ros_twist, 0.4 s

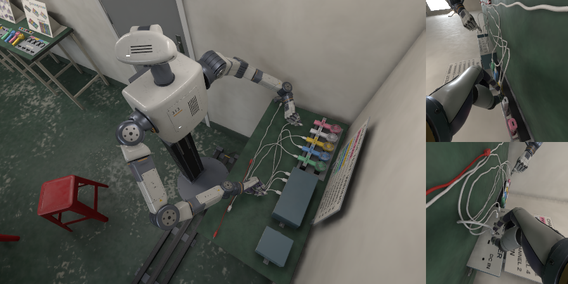R 506 64 72, 79 21 -57, -22 97 5, 2, tips 13 34 124, 20 58 125, 7 45 62, -10 43 56, -22 42 50. L 412 546 67, 84 12 -53, -18 98 -5, 1, tips 15 -35 124, 16 -57 125, 7 -45 63, -10 -43 56, -22 -42 51. Base. Camera 647 -280 1214, -41 30 -86, 73 68 -11

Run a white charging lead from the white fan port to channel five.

right_twist: {linear: {x: 0.073, y: 0.020, z: -0.039}, angular: {x: -0.01, y: -0.01, z: 0.05}}
right_gripper: {position: 0.000}
right_thumb: {thumb_x: 0.003, thumb_y: -0.026, thumb_z: 0.013}
right_index: {index_x: -0.006, index_y: 0.025, index_z: 0.014}
right_middle: {middle_x: 0.000, middle_y: 0.000, middle_z: 0.000}
right_ring: {ring_x: 0.000, ring_y: 0.000, ring_z: 0.000}
right_little: {little_x: 0.000, little_y: 0.000, little_z: 0.000}
left_twist: {linear: {x: 0.060, y: 0.011, z: -0.030}, angular: {x: 0.00, y: -0.01, z: -0.03}}
left_gripper: {position: 0.000}
left_thumb: {thumb_x: -0.003, thumb_y: 0.003, thumb_z: 0.002}
left_index: {index_x: 0.000, index_y: 0.000, index_z: 0.000}
left_middle: {middle_x: 0.000, middle_y: 0.000, middle_z: 0.000}
left_ring: {ring_x: 0.000, ring_y: 0.000, ring_z: 0.000}
left_little: {little_x: 0.000, little_y: 0.000, little_z: 0.000}
cmd_vel: {linear: {x: 0.000, y: 0.000}, angular: {z: 0.000}}
